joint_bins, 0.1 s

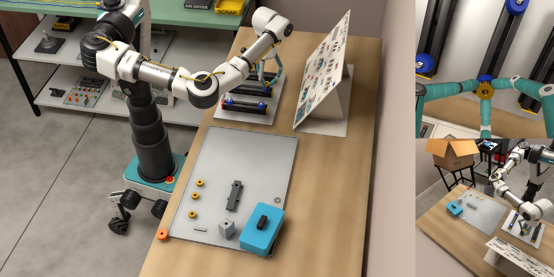R joints 80 3 -74 76 -106 101 161, 504 148 73, 0 0 -100, 3 100 0, 19, tips 0 -15 198, 14 8 199, -13 9 199. Torso joints 353. Base. Camera 1021 -1274 1375, -34 60 -72, 91 40 -9

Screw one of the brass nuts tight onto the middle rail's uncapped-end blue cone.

129 128 126 127 129 127 105 28 128 126 128 131 129 129 125 129 129 128 128 128 128
